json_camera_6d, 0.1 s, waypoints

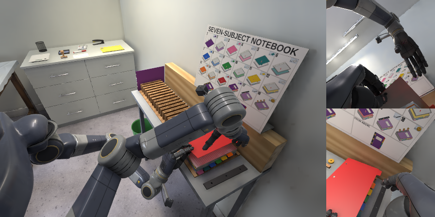R 188 112 540, -17 70 69, 90 -18 41, 96, tips 15 -12 123, 21 106 124, 4 106 125, -13 107 122, -28 104 102. L 106 161 641, 86 -47 22, 25 75 62, 0, tips 15 -42 123, 22 -53 125, 5 -51 125, -12 -50 122, -27 -48 109. Base. Camera 594, -1 -80 -60
{"right": {"position": [0.188, 0.112, 0.540], "rotation": [-0.411, -0.687, 0.599, 0.896, -0.182, 0.405], "gripper": 0.096, "thumb": [0.015, -0.012, 0.123], "index": [0.021, 0.106, 0.124], "middle": [0.004, 0.106, 0.125], "ring": [-0.013, 0.107, 0.122], "little": [-0.028, 0.104, 0.102]}, "left": {"position": [0.106, 0.161, 0.641], "rotation": [0.452, 0.475, -0.755, 0.248, 0.746, 0.618], "gripper": 0.000, "thumb": [0.015, -0.042, 0.123], "index": [0.022, -0.053, 0.125], "middle": [0.005, -0.051, 0.125], "ring": [-0.012, -0.050, 0.122], "little": [-0.027, -0.048, 0.109]}, "base": [0.000, 0.000, 0.000]}

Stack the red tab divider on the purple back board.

{"right": {"position": [0.188, 0.113, 0.541], "rotation": [-0.409, -0.687, 0.601, 0.898, -0.185, 0.399], "gripper": 0.096, "thumb": [0.015, -0.012, 0.123], "index": [0.021, 0.106, 0.124], "middle": [0.004, 0.106, 0.125], "ring": [-0.013, 0.107, 0.122], "little": [-0.028, 0.104, 0.102]}, "left": {"position": [0.106, 0.163, 0.642], "rotation": [0.454, 0.481, -0.750, 0.247, 0.741, 0.624], "gripper": 0.000, "thumb": [0.017, -0.078, 0.103], "index": [0.019, -0.030, 0.113], "middle": [0.005, -0.039, 0.118], "ring": [-0.011, -0.048, 0.120], "little": [-0.026, -0.048, 0.109]}, "base": [0.000, 0.000, -0.001]}
